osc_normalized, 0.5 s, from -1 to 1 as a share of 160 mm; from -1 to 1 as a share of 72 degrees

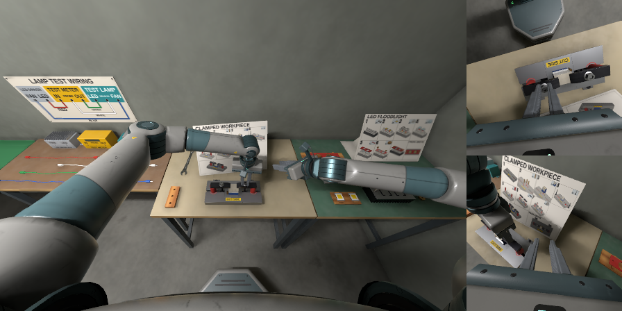R 579 -214 227, 62 36 -70, 50 -87 0, 28. L 555 -64 118, 1 0 -100, 12 99 0, 16. Base. Head 0 48. Camera 136 -3 793, 67 0 -75, 0 -100 0

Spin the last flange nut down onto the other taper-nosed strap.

[0.000, 0.000, 0.000, 0.000, 0.000, 0.000, 0.56, 0.000, 0.000, 0.000, 0.001, 0.008, -0.508, 1.00, 0.000, 0.000, 0.000, 0.000, 0.000]
